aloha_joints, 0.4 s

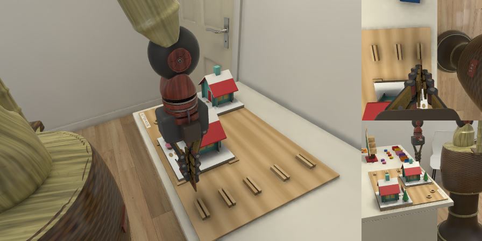R joints -3 -4 43 120 -1 20 81, 374 20 98, 0 -1 -100, -98 -22 0, 2. Torso joints 251. Camera 338 -312 475, 8 82 -57, 98 -17 -11
[-0.060, -0.062, 0.755, 2.101, -0.014, 0.342, 1.420, 0.01, 0.251]

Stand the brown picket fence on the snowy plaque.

[-0.287, -0.052, 0.776, 2.109, 0.007, 0.302, 1.627, 0.00, 0.251]
